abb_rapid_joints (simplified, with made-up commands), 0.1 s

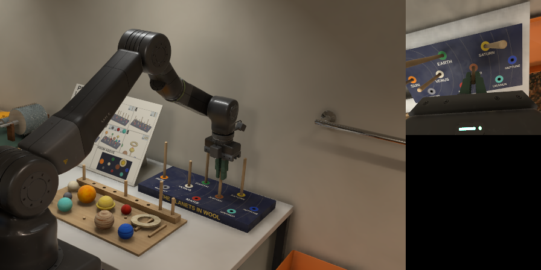R joints 2 67 48 0 60 6, 759 -96 107, 9 -1 -100, -15 -99 0, 9. Torso joints 534. Base. Camera -483 -713 731, 82 46 -34, 51 -86 7
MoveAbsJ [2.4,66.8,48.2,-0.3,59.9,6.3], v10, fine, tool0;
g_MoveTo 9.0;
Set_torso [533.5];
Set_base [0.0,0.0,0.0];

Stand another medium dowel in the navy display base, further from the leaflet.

MoveAbsJ [2.4,67.4,48.1,-0.3,59.4,6.4], v40, fine, tool0;
g_MoveTo 0.2;
Set_base [0.1,0.0,0.0];
